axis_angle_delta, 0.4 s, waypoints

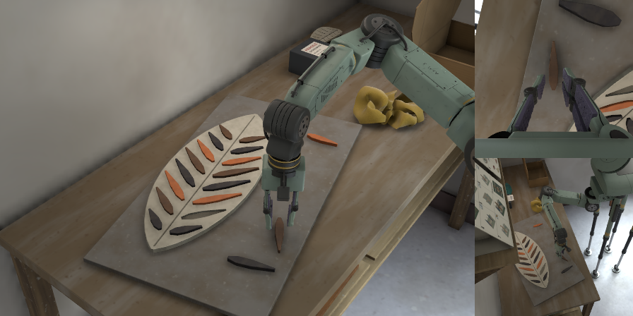R 536 307 57, 0 0 -100, 78 62 0, 32. Base. Camera -6 1050 917, 53 -59 -61, -74 -67 1

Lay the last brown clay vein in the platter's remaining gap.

position: -0.1 0.0 -2.2; rotation: 0.18 0.25 0.95 0.2
base: 0.0 0.0 0.0
